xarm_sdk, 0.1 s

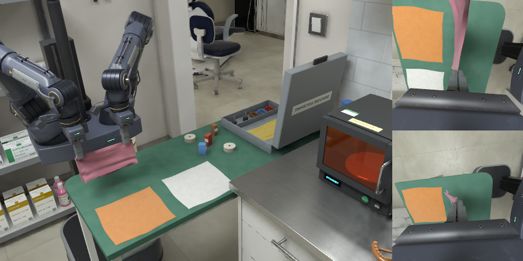R 473 -136 178, 0 0 -100, -100 0 0, 2. L 479 27 179, 0 0 -100, -100 0 0, 2. Base. Camera 1560 -324 804, -75 45 -48, 54 84 -6
right.set_servo_cartesian([473.4, -136.4, 177.7, -180.0, 0.2, -90.1])
right.set_gripper_position(17)
left.set_servo_cartesian([479.4, 26.7, 178.5, -179.8, -0.1, -89.9])
left.set_gripper_position(15)
base.move(0.0, 0.0, 0.0)

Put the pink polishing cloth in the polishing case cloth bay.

right.set_servo_cartesian([474.1, -136.2, 189.8, -180.1, 0.2, -90.2])
right.set_gripper_position(0)
left.set_servo_cartesian([479.0, 26.6, 189.9, -179.9, 0.0, -89.9])
left.set_gripper_position(0)
